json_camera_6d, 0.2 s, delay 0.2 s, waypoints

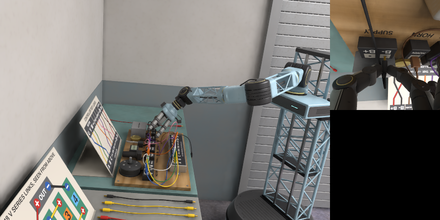R -76 95 1887, -75 65 10, 10 27 -96, 6, tips 0 -17 175, 30 109 169, 0 13 178, -30 107 170. Base. Camera 1612, 8 -94 -32
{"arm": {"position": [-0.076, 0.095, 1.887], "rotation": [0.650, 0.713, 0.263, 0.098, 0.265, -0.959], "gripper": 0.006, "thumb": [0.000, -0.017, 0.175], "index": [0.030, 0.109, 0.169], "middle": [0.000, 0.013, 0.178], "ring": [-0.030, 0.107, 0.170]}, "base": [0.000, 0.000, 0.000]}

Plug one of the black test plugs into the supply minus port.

{"arm": {"position": [-0.076, 0.099, 1.889], "rotation": [0.652, 0.709, 0.270, 0.097, 0.274, -0.957], "gripper": 0.000, "thumb": [0.000, 0.005, 0.165], "index": [0.030, 0.108, 0.169], "middle": [0.000, -0.022, 0.159], "ring": [-0.030, 0.107, 0.170]}, "base": [-0.001, 0.000, 0.000]}
